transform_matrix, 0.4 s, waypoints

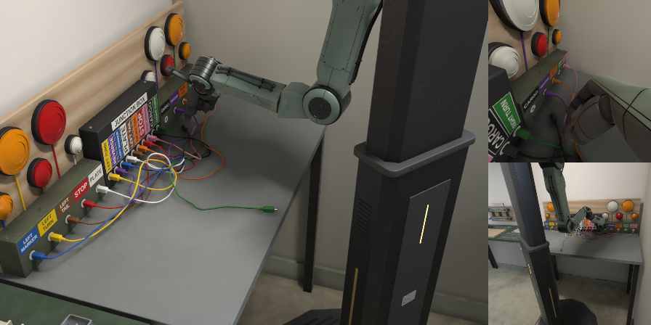R 593 171 86, 33 24 -91, 59 -81 0, 11, tips 19 35 148, 21 78 150, 8 52 90, -13 48 79. Base. Camera -790 863 880, 71 -45 -54, -54 -84 -1
matrix: 0.739 0.587 0.331 0.593 0.536 -0.810 0.240 0.171 0.409 0.000 -0.913 0.086; gripper: 0.011; thumb: 0.019 0.035 0.148; index: 0.021 0.078 0.150; middle: 0.008 0.052 0.090; ring: -0.013 0.048 0.079
base: 0.000 0.000 0.000

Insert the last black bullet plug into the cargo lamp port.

matrix: 0.825 0.190 0.532 0.588 0.161 -0.982 0.101 0.171 0.541 0.002 -0.841 0.072; thumb: 0.019 0.035 0.149; index: 0.021 0.079 0.150; ring: -0.013 0.048 0.080
